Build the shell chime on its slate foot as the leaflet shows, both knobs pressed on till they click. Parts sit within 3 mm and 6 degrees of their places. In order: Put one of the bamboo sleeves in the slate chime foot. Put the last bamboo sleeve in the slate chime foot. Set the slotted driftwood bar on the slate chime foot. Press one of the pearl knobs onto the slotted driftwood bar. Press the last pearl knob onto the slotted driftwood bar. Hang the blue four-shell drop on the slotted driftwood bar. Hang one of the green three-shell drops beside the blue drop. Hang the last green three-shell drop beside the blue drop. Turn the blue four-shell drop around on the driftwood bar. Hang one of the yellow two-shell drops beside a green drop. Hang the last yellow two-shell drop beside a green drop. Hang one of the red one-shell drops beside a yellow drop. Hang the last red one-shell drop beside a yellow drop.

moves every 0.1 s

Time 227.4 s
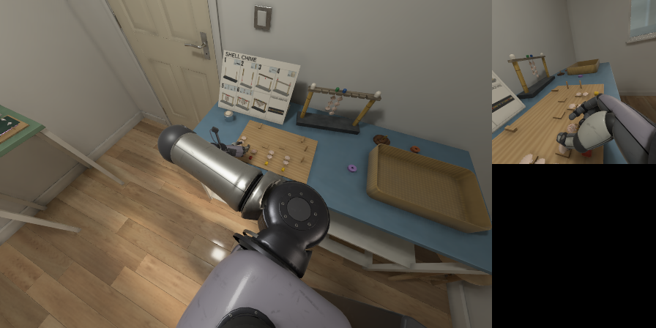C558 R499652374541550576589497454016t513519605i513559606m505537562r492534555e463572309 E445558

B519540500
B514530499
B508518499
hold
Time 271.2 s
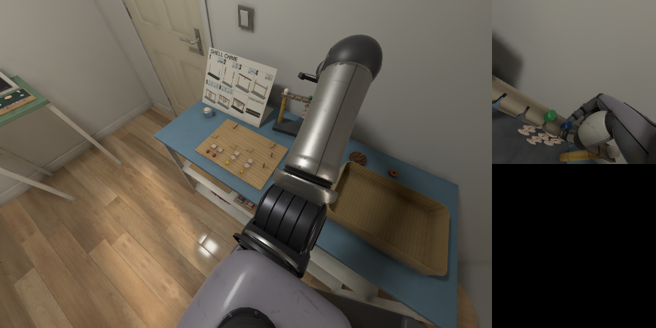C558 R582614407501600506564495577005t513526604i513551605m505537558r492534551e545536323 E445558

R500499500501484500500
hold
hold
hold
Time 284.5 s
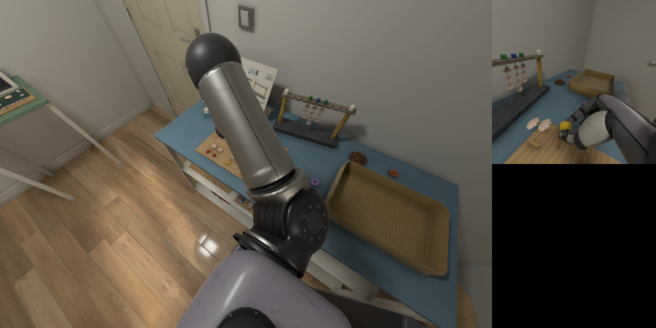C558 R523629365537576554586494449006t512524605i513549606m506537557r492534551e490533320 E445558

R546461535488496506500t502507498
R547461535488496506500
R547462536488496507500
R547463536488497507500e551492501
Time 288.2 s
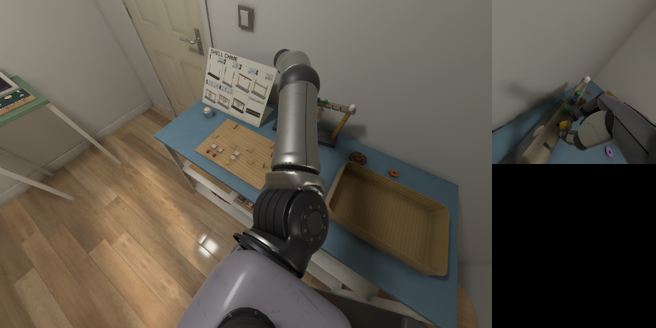C558 R565613411516595526592496461005t514525604i513549606m506537557r492534551e529554335 E445558

R504500507500497499500
R503502504
R501502502
hold
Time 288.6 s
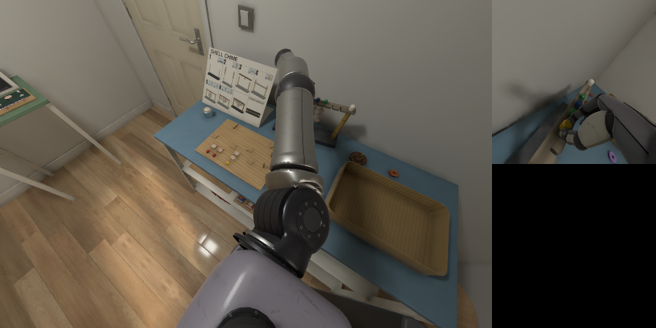C558 R566614414516595526593495464005t514525604i513549606m506537557r492534551e529559336 E445558

hold
hold
hold
hold
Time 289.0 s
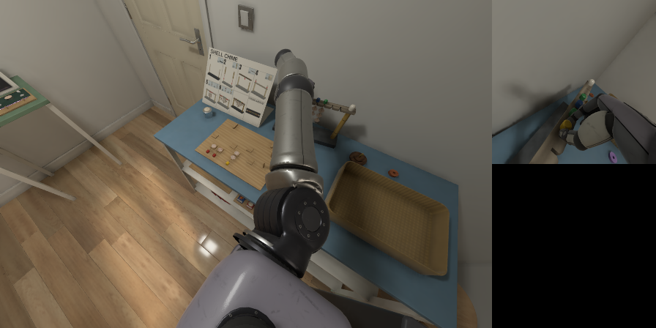C558 R566614414516595526593495464005t513525604i513549606m506537557r492534551e529560336 E445558

hold
hold
Rt500503499i500497499
Rt499500500i500499500
Rt500498500i500502500
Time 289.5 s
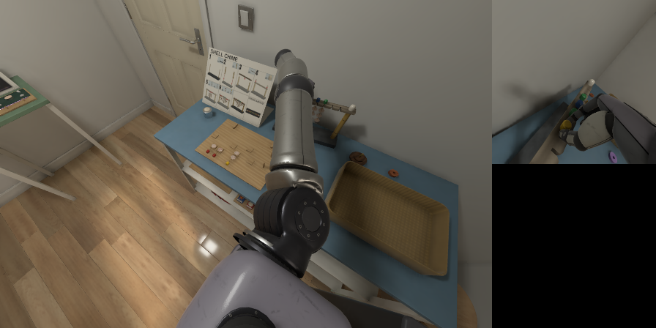C558 R566614414516595526593495464006t513524604i513550606m506537557r492534551e529560336 E445558

Rt501497500i500503500
R500499498t501496500i500504500
Rt500496500i499508499m500500501r500500501
Rt499499500i499506499m500499503r500500503
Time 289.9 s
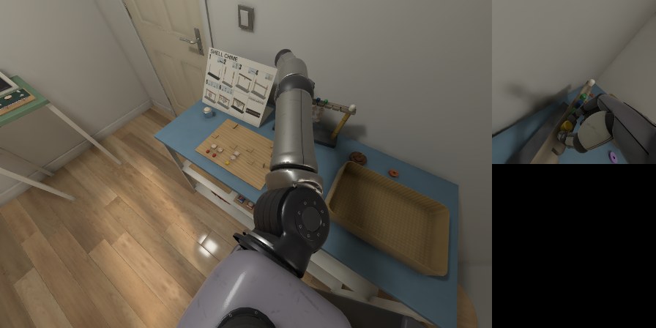C558 R566614414516595526593495464013t513520604i513555606m506537558r492534552e529560336 E445558

Rt499501500i499503499
Ri500501500m500499503r500500503
Rm500500502
R499495497t500501500
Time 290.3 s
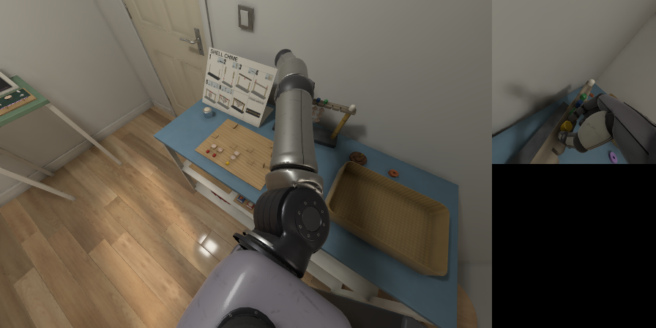C558 R566614414516595526593495464012t513521604i513557605m506536561r492534555e529560336 E445558

R498488496
R496483492501500500500
R493483485503499499500i500499500
R490487475506499498500e504446484
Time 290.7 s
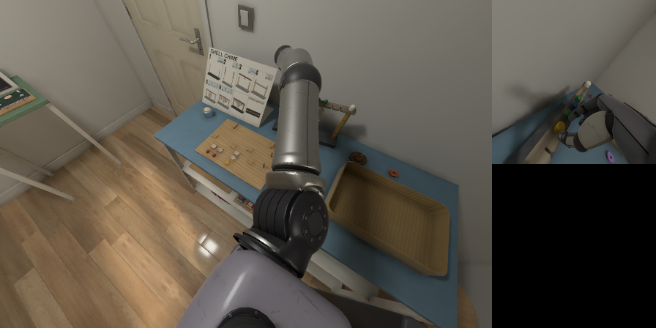C558 R565610411516595528593495464012t513522604i513557605m506536562r492534555e530552334 E445558

R487493465510500496500
R486496456512501496500
R485499452513501496500
R488500458511501496500
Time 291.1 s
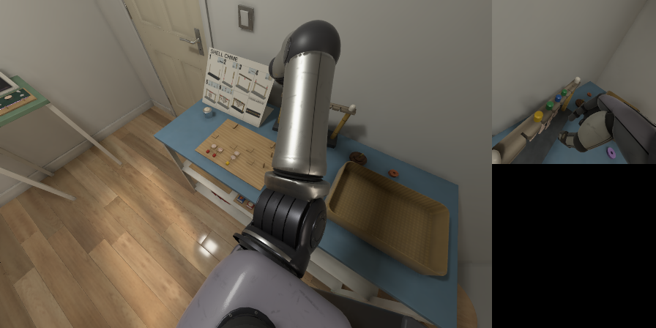C558 R560608399521589541593495464011t513522604i513556605m506536562r492534555e528533327 E445558

R493501473
R497501487
R499501496500500500500
hold
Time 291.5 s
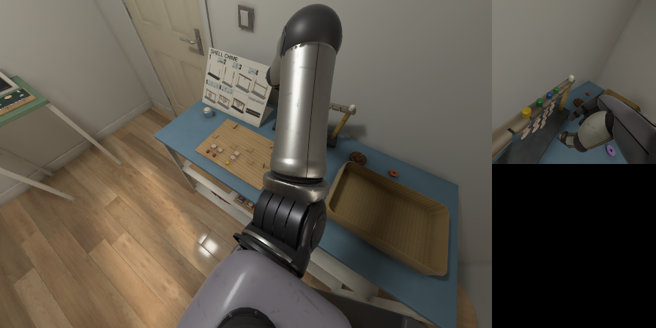C558 R559609394522587544593495463011t513522604i513556605m506536562r492534555e525527323 E445558

hold
hold
hold
hold
R485508484505503498500t500497500i500503500
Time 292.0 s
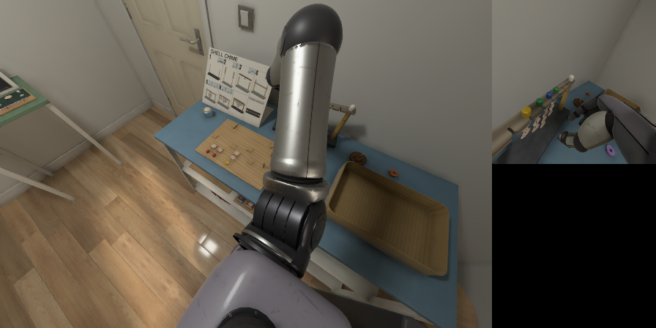C558 R559609394522587544593495463011t513522604i513556605m506536562r492534555e525527323 E445558

R470518469510505495500
R458524456514507493500e447497496
R454526452515507492500
R454526451515508492500
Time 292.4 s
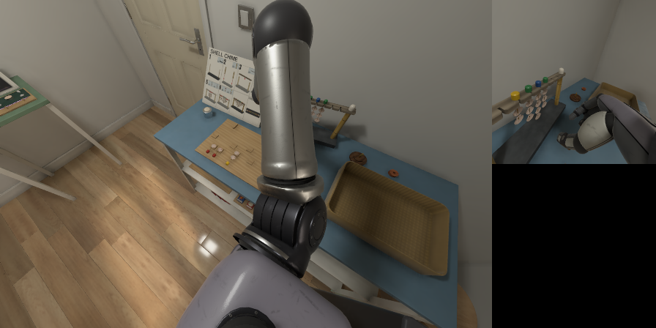C558 R548615383531579554590494457016t512519604i513559605m506536562r492534555e511526322 E445558

R455527452515508493500
R456527452515508493500
R456527451515508493500
R455527451515508492500
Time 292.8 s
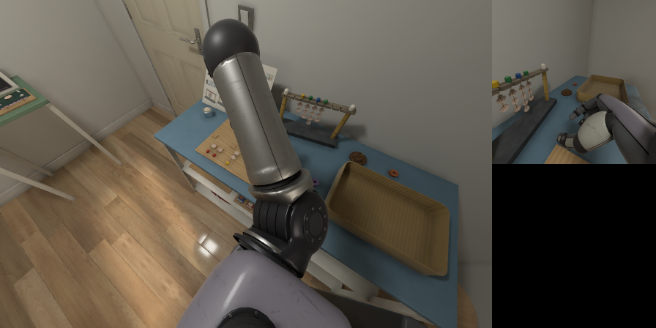C558 R533624368542565563585495448016t512519604i513559605m506536562r492534555e492532320 E445558

R455527452515508492500e449533489
R455527453512507494500e454533487
R456527453509505496500
R457528453505503498500
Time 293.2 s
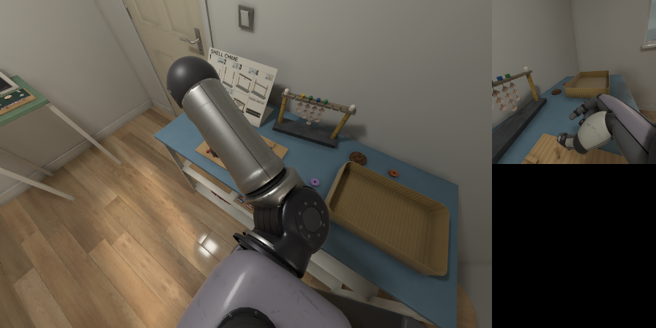C558 R519633353552552568581497441016t512519604i513559605m506536562r492534555e476542316 E445558

R458529453
R458531454
R459532456
R463533460
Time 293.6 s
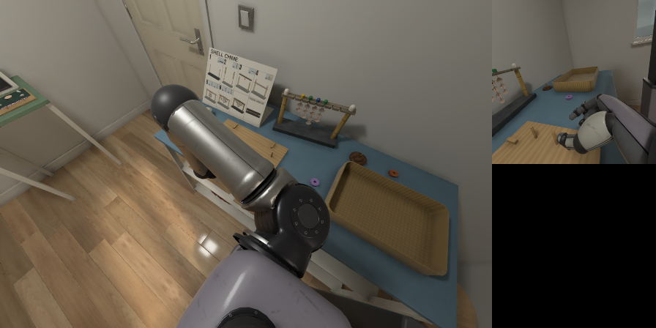C558 R505643338553550569580497440016t512519604i513559605m506536562r492534555e467552312 E445558

R468532465
R479524476
hold
hold
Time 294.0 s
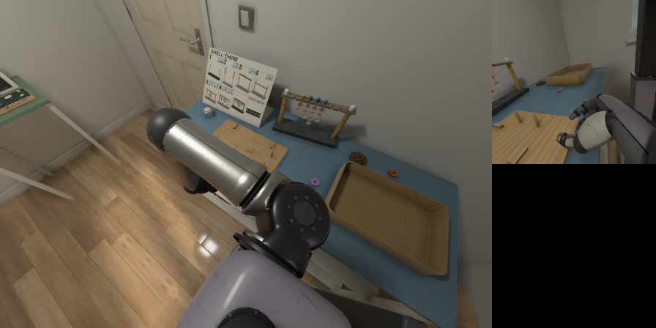C558 R497652329553550568580497440016t512519604i513559605m506536562r492534555e463560309 E445558

hold
hold
R500499499
B504500500
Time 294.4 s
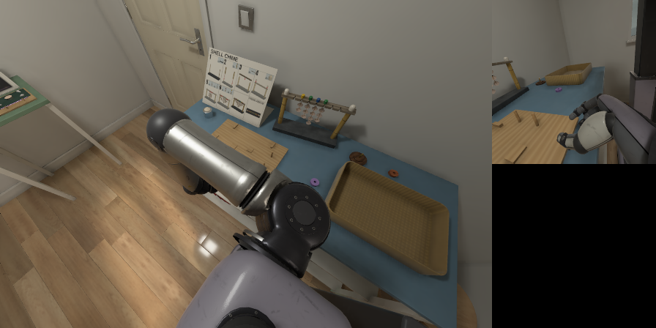C558 R496652329553550568580497440016t512519604i513559605m506536562r492534555e462560308 E445558

B516500500
B531500499
B545501498
B552501498
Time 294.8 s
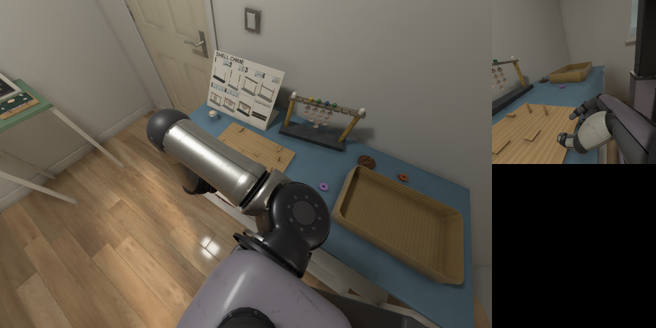C558 R496652329553550568580498440016t512519604i513559605m506536562r492534555e464560307 E445558

B551501498
B542500499
B529500499
B513500500
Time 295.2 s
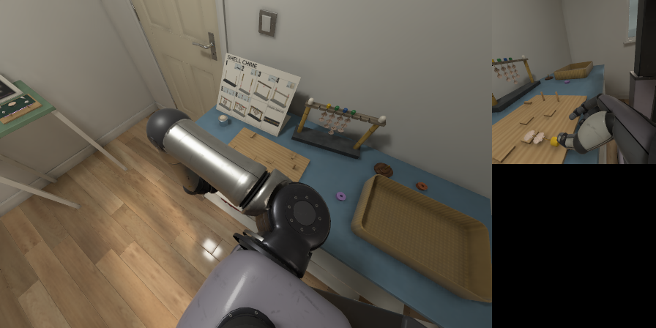C558 R497652328553550568580497440016t512519604i513559605m506536562r492534555e464560307 E445558

hold
hold
hold
hold
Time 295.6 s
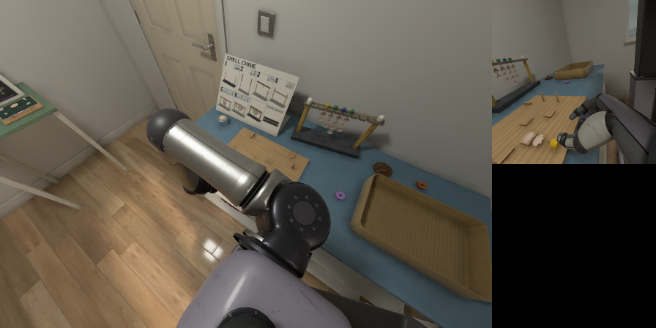C558 R496652329553550568580497440016t512519604i513559605m506536562r492534555e462560309 E445558

hold
hold
hold
R500511499
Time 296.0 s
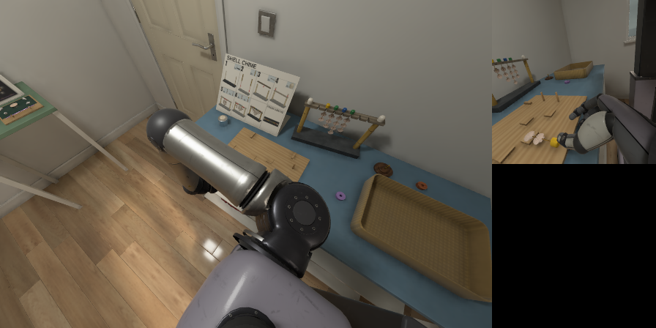C558 R496652329553550568580497440016t512519604i513559605m506536562r492534555e462560309 E445558

R499521499
R499521499
hold
hold
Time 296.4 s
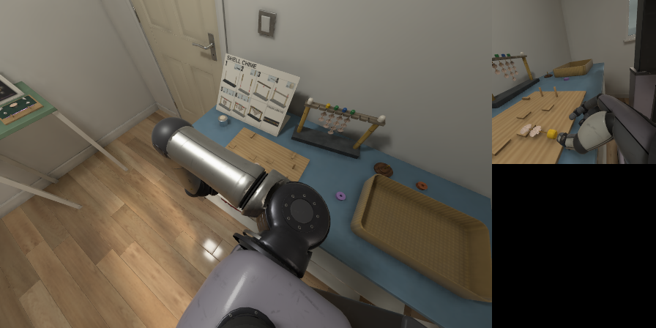C558 R496658329553550568580497440016t512519604i513559605m506536562r492534555e462566309 E445558

hold
hold
hold
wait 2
R506507507
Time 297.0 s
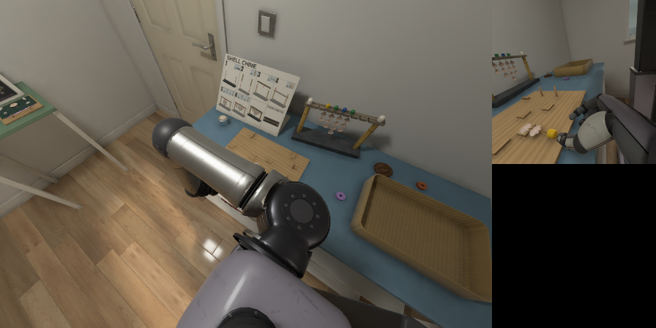C558 R496658329553550568580497440016t512519604i513559605m506536562r492534555e462566309 E445558

R511514514501499500500
R514517517
R513515515
R511513512
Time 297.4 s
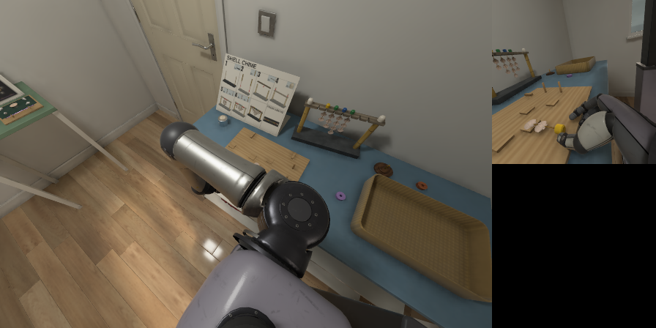C558 R500663334553550569580498440016t512519604i513559605m506536562r492534555e463571311 E445558

R509510511
R506507507
hold
hold
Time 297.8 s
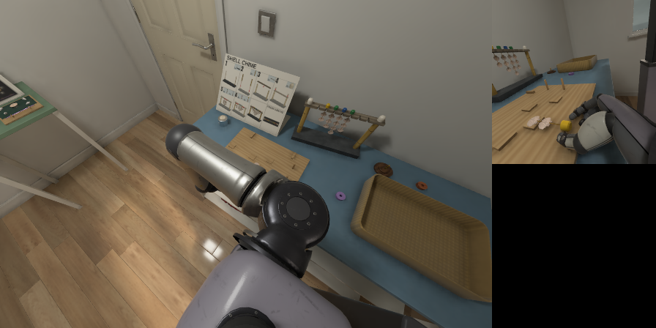C558 R502666337553550569580498440016t513519604i513559605m506536562r492534555e465574312 E445558

Rt500505500i500496500
Rt500506500i500495500
Ri500495500
Rt499505500i500495500
